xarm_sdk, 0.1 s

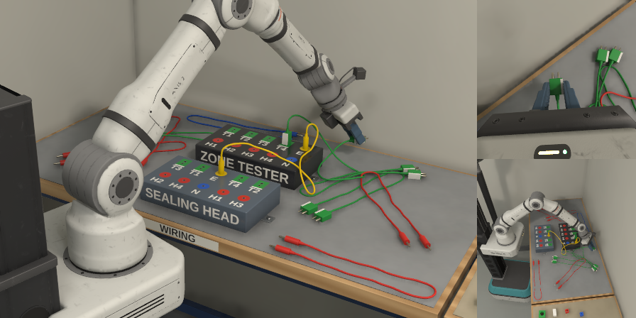R 785 -31 59, 54 -19 -82, -34 -94 0, 24. Base. Camera -632 -1001 805, 65 63 -43, 70 -71 2
arm.set_servo_cartesian([785.2, -30.6, 59.3, -179.9, -35.2, -19.8])
arm.set_gripper_position(183)
base.move(0.0, 0.0, 0.0)

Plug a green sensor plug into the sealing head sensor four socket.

arm.set_servo_cartesian([775.7, -30.0, 105.3, -178.9, -32.5, -21.9])
arm.set_gripper_position(0)
base.move(-0.2, 0.0, 0.0)
